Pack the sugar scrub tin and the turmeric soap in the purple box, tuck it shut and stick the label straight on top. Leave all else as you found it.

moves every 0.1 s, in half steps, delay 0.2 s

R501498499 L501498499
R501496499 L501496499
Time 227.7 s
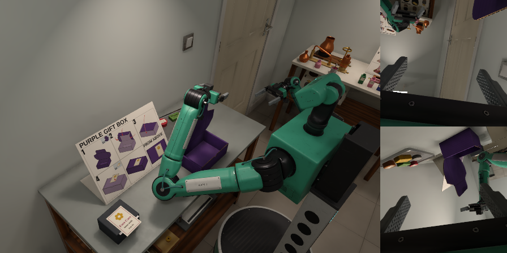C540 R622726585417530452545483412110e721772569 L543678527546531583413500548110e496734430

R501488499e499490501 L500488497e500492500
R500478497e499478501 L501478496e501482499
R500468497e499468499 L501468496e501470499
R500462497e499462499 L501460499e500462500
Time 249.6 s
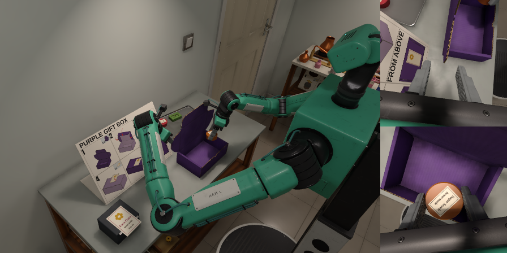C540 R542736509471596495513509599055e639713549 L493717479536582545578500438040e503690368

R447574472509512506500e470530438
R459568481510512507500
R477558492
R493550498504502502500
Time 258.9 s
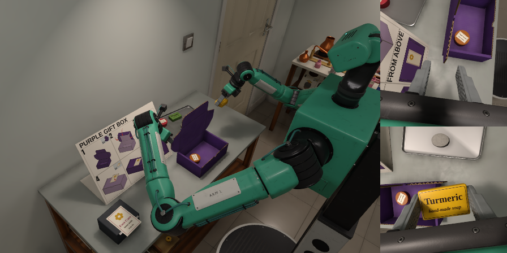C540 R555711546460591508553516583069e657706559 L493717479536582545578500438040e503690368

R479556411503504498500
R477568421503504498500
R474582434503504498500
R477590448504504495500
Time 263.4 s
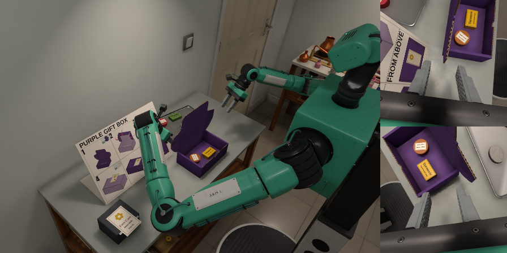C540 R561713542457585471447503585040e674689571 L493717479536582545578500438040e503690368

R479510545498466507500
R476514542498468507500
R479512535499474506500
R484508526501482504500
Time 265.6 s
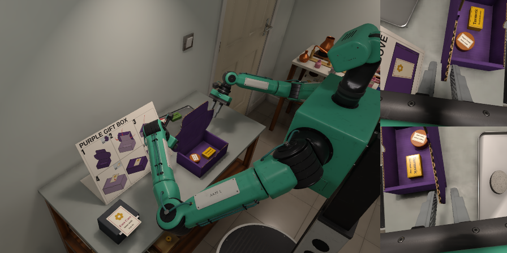C540 R547732547464582455422500562022e660697567 L500733486536582545578500438022e507698373

hold
R502498499500502500500 L502498499500498500500
R504498495500512500500 L506498495500490500500
R509498491500522500500 L510498493501478502500
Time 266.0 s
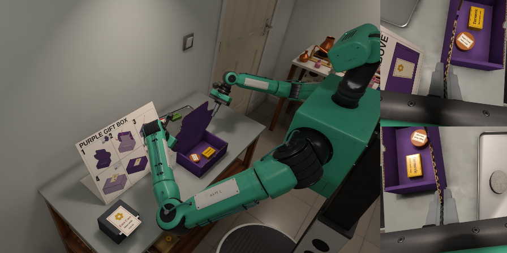C540 R547732547464582455422500562002e660697567 L499733486536582545578500437002e507698373

R513498488500530500500 L516498491501470502500
R514498485500536500500 L517498490500466500500
R513498483502538499500 L517498490502464499500
R511500485502538499500 L517498493503462500500
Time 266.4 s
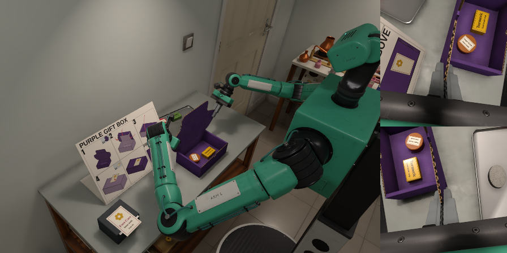C540 R549732546457582461432499573002e665698566 L501733485529582549586500449002e508699368

R509500486500536500500 L518498494501462502500
R511500485500536500500 L519498496502464499500
R508500484502538499500 L519498496502464499500
R507500482500538500500 L519498496503464500500
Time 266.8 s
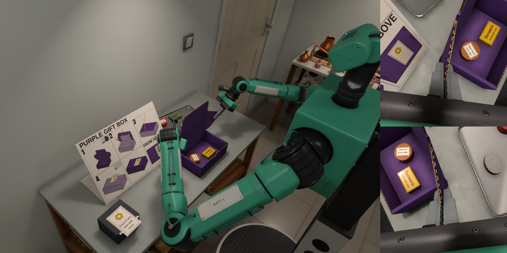C540 R551732543447581474454499589002e672700565 L504733484513582556597502475002e511701362

R506502481501538502500 L519500499503464500500
R506502481501536502500 L520500500503464500500
R504500482501536502500 L520500500503464500500
R501500482501536502500 L520500500504464499500
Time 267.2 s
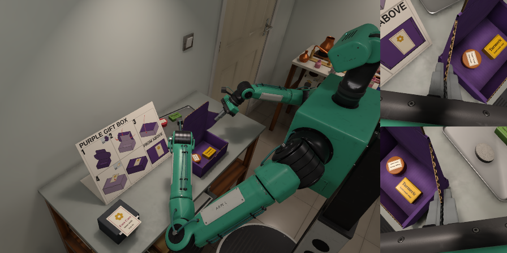C540 R552732540441580490481498598002e675704561 L508733483497581558600502502002e515705360

R501502482501536502500 L520502503504464499500
R501502482500536503500 L520502503504464499500e527534523
R501504482501536504500 L520502503504464499500
R500504480502536506500 L520502503506464501500
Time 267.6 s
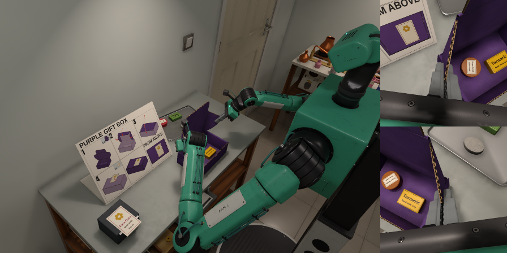C540 R553732536440579507508497600002e673711555 L512734483480580557595503530002e521712362

R500502480502536506500e478534459 L521504505508464501500
R499504481503536508500e477534458 L521504505508464501500
R499506481503536510500 L519506506510466503500
R499508481504534512500 L518508504512468503500
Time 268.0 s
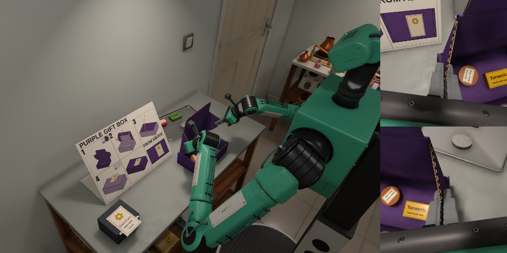C540 R552733532441577525535497594002e669719547 L515734484462577552583504555002e529720368

R501510482506530515500 L518510501518470507500
R504512482510526520500 L520514497520474510500
R511518485515516524500 L520520493522484516500
R513522488520508527500 L517524490524494522500e536510454
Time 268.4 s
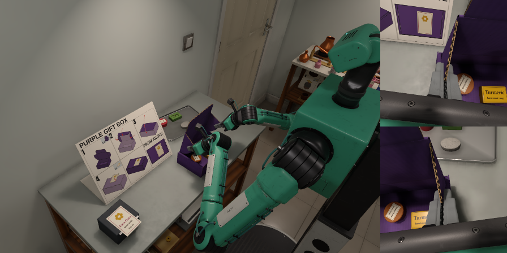C540 R552735528441568544560500580002e667729533 L519736485443568547565502576002e543730372

R515524489523502528500e553504484 L516528488523500525500e529502444
R514526492523500525500e549500489 L515528487523502525500e529502449
R512526493523498525500 L512530486522504526500
R511528495523500525500 L512532489520504525500
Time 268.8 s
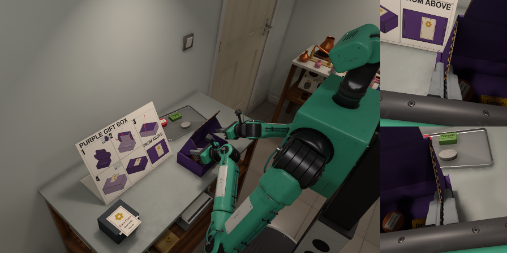C540 R554739525433550555564501577002e676730529 L522739484431549553561501579002e548731365

R509524496521500522500 L510530490517502520500
R506520498516500515512 L509526491513502515500
R504512499508500507500 L507518492506502505500
hold
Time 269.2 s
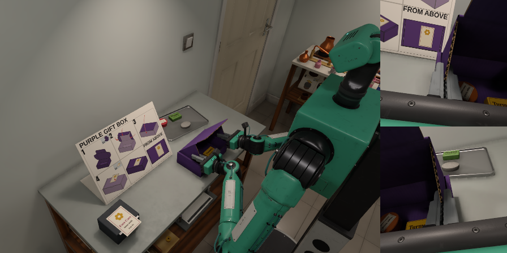C540 R557744524424525560562500578002e685731525 L524745483424524561563501578002e555732357

R500498497500502500500
R504496495
R521492482
R542488469502498499500e530494498
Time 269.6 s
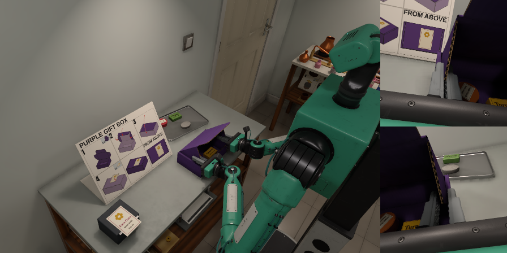C540 R557746523424521561562500578014e686731524 L525746482424518562563501578002e557732356

R547486463502494496500e535490504
R544486468504490492500e535484511
R542484479505484484500e538472532
R540480493509478479500
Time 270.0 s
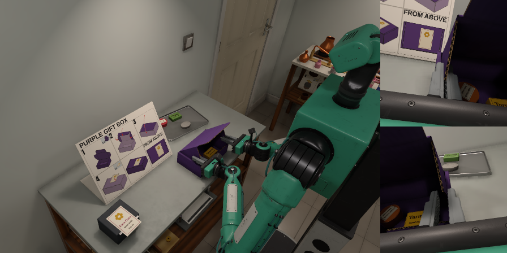C540 R564744518423521560561498579014e691730524 L525746482424518562563501578002e557732356

R531478512511474477500
R523476525509474476500
R513472535511474475500
R502470540511474475500
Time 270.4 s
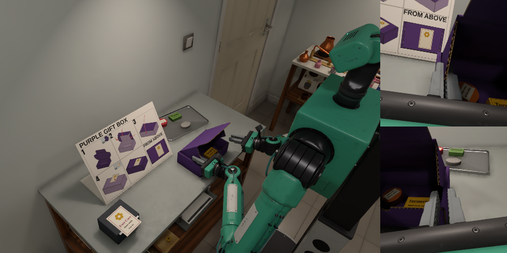C540 R572741517418529549547486587014e699722533 L525746482424518562563501578002e557732356

R493468545511476475500
R486468545513476473500
R479468545513476473500
R472466540513478473510
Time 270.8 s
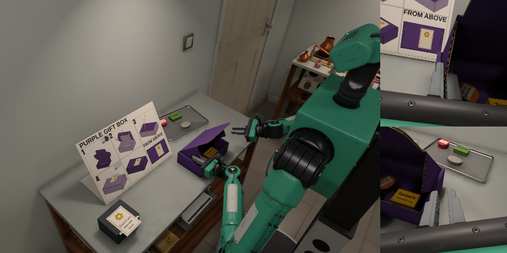C540 R573735526417542537527472592014e700708550 L525746482424519562563501578002e557732356

R468464534512478472500e449442559
R463466527512478472508e442448552
R460466517512478472500
R459466508513480471511
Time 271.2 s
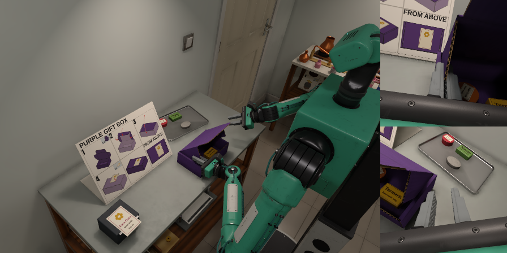C540 R567728535421555528504460592024e692695564 L525746482424519562563501578002e557732356

R459466498513480471500
R459466485513480471508
R462468476513480471500
R465468466512482472510
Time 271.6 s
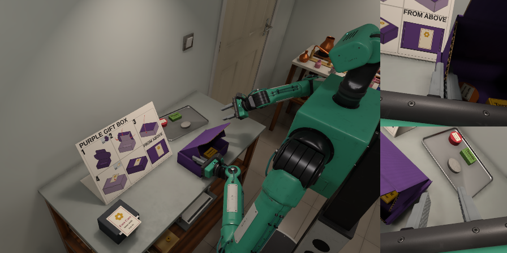C540 R558721538431568522481453586043e677688572 L525746482424519562563501578002e557732356

R468470456510482470500
R474470447512482469510
R476472441513482471500
R482478434513482471500
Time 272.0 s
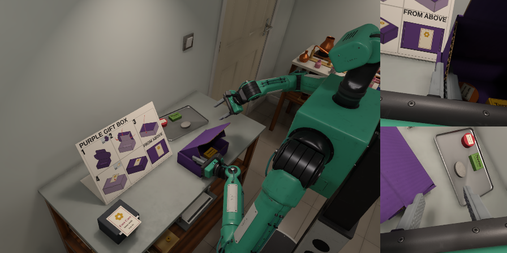C540 R551714531444580520459452578061e656684573 L525746482424519562563501578002e557732356

R484482430513482471500
R486486431512482472500
R489490441509484476500
R493494456509490481500e438484476
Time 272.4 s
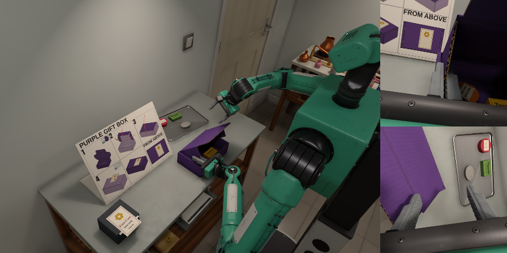C540 R546709516462590522437458565071e628680568 L525746482424519562563501578002e557732356

R497498475505494489500e465488486
hold
hold
hold
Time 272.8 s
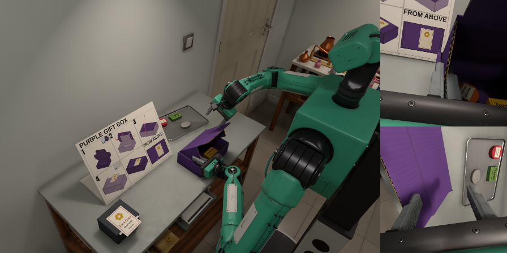C540 R544708508471593524428462558071e619677564 L525746482424519562563501577002e557732356

R509516491495500496500
R517536485491500491500
R521550485488500484500
R521556485486498481500
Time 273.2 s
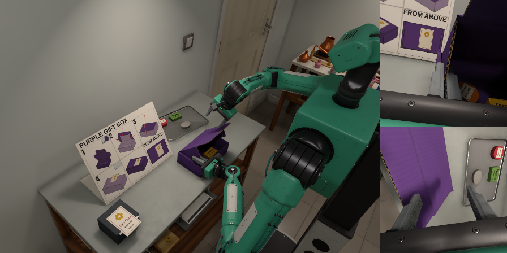C540 R545710508472593522427464558071e619678564 L525746482424519562563501577002e557732356

R515562489481498477500
R506566495478500474500
R497564502480500473500
R490558507482500476500
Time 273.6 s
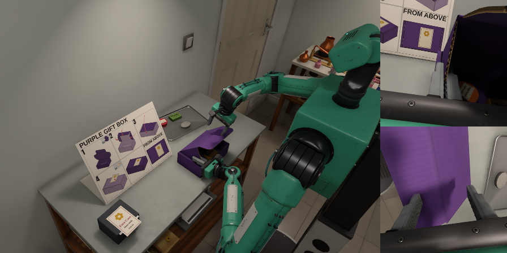C540 R548721505485598511423482561071e622684562 L525746482424518562564501577002e557732356

R488544511491500487500
R490532510500500500496
R490522507511500515500
R489514508518500524486
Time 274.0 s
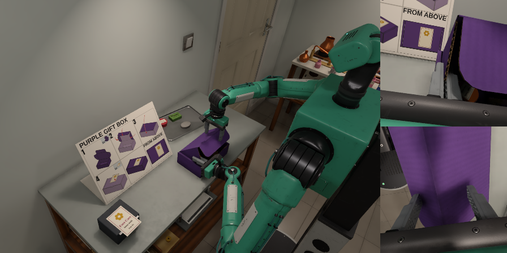C540 R547733506503600498422503562070e622689560 L525747482424519562564501577002e557732356

R492506506515500521500
R495502504509500513500 L502502499500500497512
hold
R498502501502500503500
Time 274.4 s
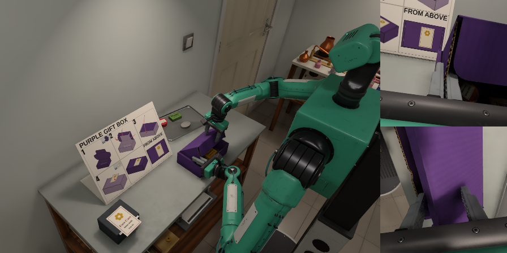C540 R545735507491599506422489562054e623689560 L525746482424519562563501578002e557732356

hold
L506498498
L526496481
R501502502502500503500 L547494463e515494469
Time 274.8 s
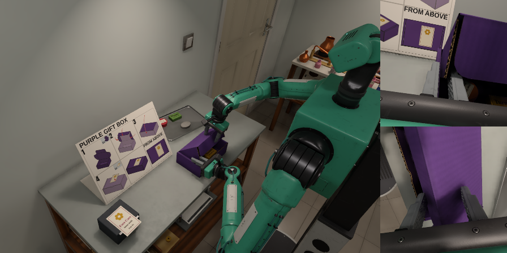C540 R545735508489599508422486561054e623689560 L525747482424520562563501578014e557732356

R503508500511502512500 L562492450e521492457
R504514499517502520492 L561492448498500501500e525492457
R503518498520500527500 L543494461492502503500e515490467
R504520499521500529490 L518494474488504507500e496488478
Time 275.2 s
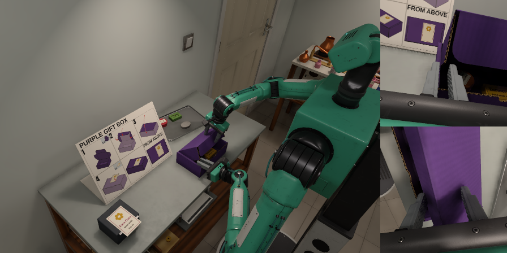C540 R545736508486598511423482561054e624690561 L533746475424520562563501577014e560731350

R506524495523500528500 L493488473479508513500
R508528494523500528497 L472482461473510517500
R510526493518500524500 L454480447470508520500
R511524492512500516500 L444478437469508522516e438440446
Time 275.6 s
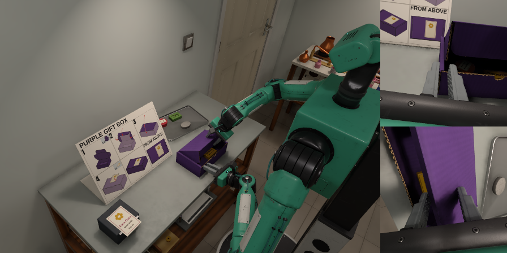C540 R545740507467591526429458556043e627693560 L538745468425523562566511575014e560728343

R511518492499500498500 L439478430471508524500e435428441
R511512492486500481506 L438482429472508526500e439420440
R511506492479500471500 L440488425472506526500e448416442
R511504492476500471509 L442490421472506526500
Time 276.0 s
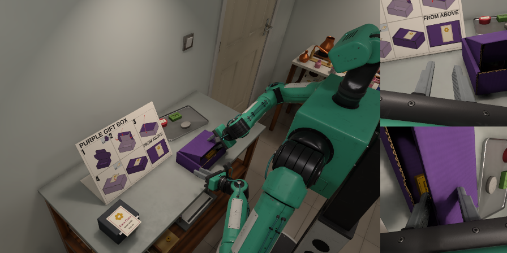C540 R547745506457584533434446552042e630696559 L526740455425525562566537565030e548715331

R514506492476500471500 L445496421472506526500
R516506491476500471509 L448500422472506526500
R517510490476500471500e490494500 L452504421472506526500
R518512487478500474513e490498497 L455508421472506526500
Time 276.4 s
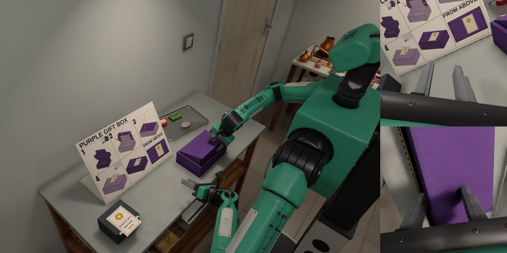C540 R550746504478596517425472560062e628695559 L511738436424523560559564549030e536692316

R518518487483498477500 L456510423471506524500
R515524489488500484507 L455510421471506524500
R511528495 L453512423472506526500
R508528497 L451512422472504526500
